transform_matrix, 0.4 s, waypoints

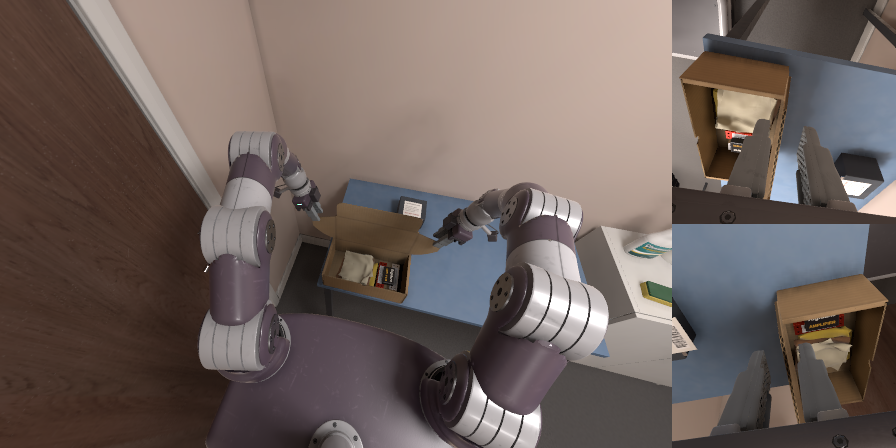R 522 -207 1038, -1 34 -94, -100 0 1, 27. L 524 216 1041, 0 -34 -94, 100 -1 0, 26. Base. Camera 14 17 1771, 55 14 -82, 24 -97 0
right matrix: -0.007 -1.000 -0.013 0.522 -0.940 0.002 0.340 -0.207 -0.340 0.014 -0.940 1.038; gripper: 0.027
left matrix: 0.009 1.000 -0.005 0.524 0.942 -0.010 -0.336 0.216 -0.336 -0.002 -0.942 1.041; gripper: 0.026
base: 0.000 0.000 0.000

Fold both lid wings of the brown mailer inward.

right matrix: -0.009 -1.000 -0.008 0.521 -0.940 0.006 0.340 -0.199 -0.340 0.011 -0.940 1.010; gripper: 0.020
left matrix: 0.007 1.000 -0.002 0.520 0.942 -0.007 -0.335 0.207 -0.335 0.001 -0.942 1.013; gripper: 0.017
